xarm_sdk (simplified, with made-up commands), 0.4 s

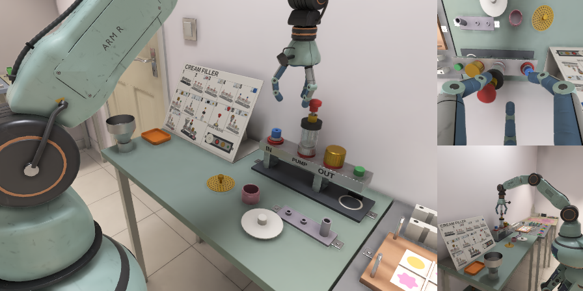R 535 -280 273, 1 -1 -100, 77 64 0, 70, tips 0 -44 147, 37 22 147, -36 21 147. Base. Camera -219 -378 519, 81 35 -48, 40 -92 0
arm.set_servo_cartesian([534.9, -280.3, 273.2, -179.8, 0.9, 129.9])
arm.set_gripper_position(417)
arm.move_thumb(0.0, -43.7, 146.8)
arm.move_index(37.4, 21.6, 146.9)
arm.move_middle(-36.0, 21.1, 147.2)
base.move(0.0, 0.0, 0.0)

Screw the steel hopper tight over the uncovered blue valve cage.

arm.set_servo_cartesian([528.1, -181.0, 258.1, -180.1, 0.6, 137.7])
arm.set_gripper_position(688)
arm.move_thumb(0.0, -66.0, 146.2)
arm.move_index(56.4, 32.6, 146.7)
arm.move_middle(-55.8, 32.2, 146.9)
base.move(-0.1, 0.1, 0.0)
